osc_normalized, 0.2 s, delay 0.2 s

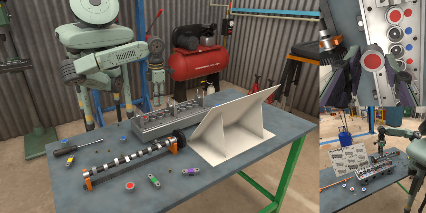R 597 103 219, 1 -1 -100, -98 17 -1, 34. Base. Camera 1382 -326 652, -77 43 -47, 50 86 -3

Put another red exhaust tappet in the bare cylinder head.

[-0.105, 0.170, -0.028, 0.012, -0.005, -0.052, 0.51, 0.000, 0.000, 0.000]
